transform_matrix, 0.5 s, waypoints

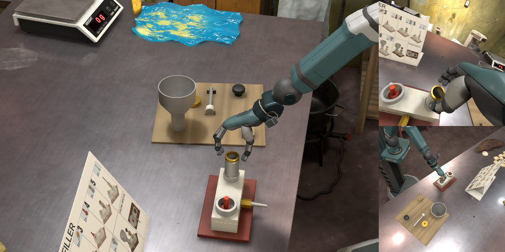R 585 -158 161, 23 24 -94, 72 -69 0, 53, tips 15 13 124, 24 80 125, 6 81 126. Base. Camera 1096 990 1334, -24 -72 -65, -94 33 -1
matrix: 0.650 0.725 0.228 0.585 0.684 -0.689 0.239 -0.158 0.330 0.000 -0.944 0.161; gripper: 0.053; thumb: 0.015 0.013 0.124; index: 0.024 0.080 0.125; middle: 0.006 0.081 0.126
base: 0.000 0.000 0.000

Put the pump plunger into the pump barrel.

matrix: 0.650 0.725 0.227 0.585 0.684 -0.689 0.240 -0.158 0.330 0.000 -0.944 0.205; thumb: 0.015 0.012 0.125; middle: 0.007 0.081 0.126
